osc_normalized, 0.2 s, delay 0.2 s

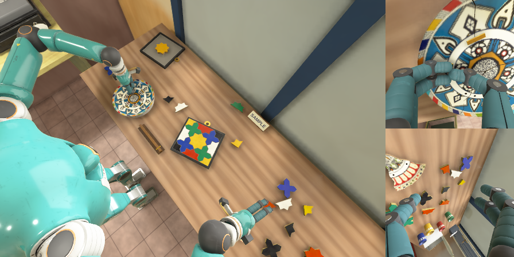R 477 -517 994, 54 -36 -76, 83 10 55, 96, tips 0 -59 145, 12 58 146, -12 51 146. L 456 262 848, 0 0 -100, -40 -92 0, 0, tips 0 7 128, 12 -5 129, -12 -5 129. Base. Camera 389 -332 1636, 19 26 -94, 76 -65 -3

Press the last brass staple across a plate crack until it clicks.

[0.000, 0.000, 0.000, 0.000, 0.000, 0.000, -0.52, 0.000, 0.000, 0.000, 0.000, 0.000, 0.000, 0.000, 0.000, 0.000, -0.035, -0.165, 0.085, 0.001, -0.001, 0.055, 0.79, 0.000, 0.000, 0.000, 0.000, 0.000, 0.000, 0.000, 0.000, 0.000, 0.000, 0.000, 0.000]
